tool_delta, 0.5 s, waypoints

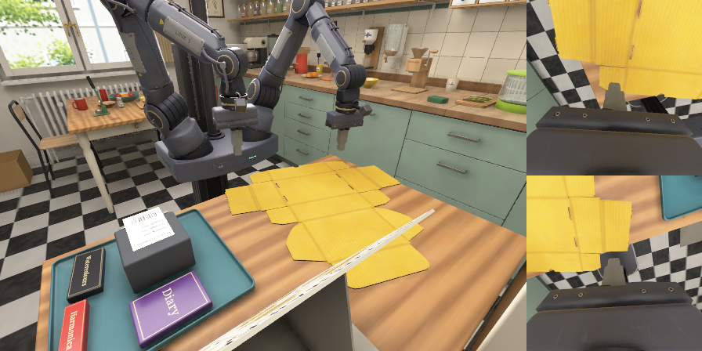R -78 281 652, -1 100 0, -93 -1 -36, 0. L 258 338 799, 0 100 0, -96 0 -28, 0. Base. Camera 419, -1 49 87, 100 2 0

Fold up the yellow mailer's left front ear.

R464411575500500511500 L493483550500500501501 B500500500
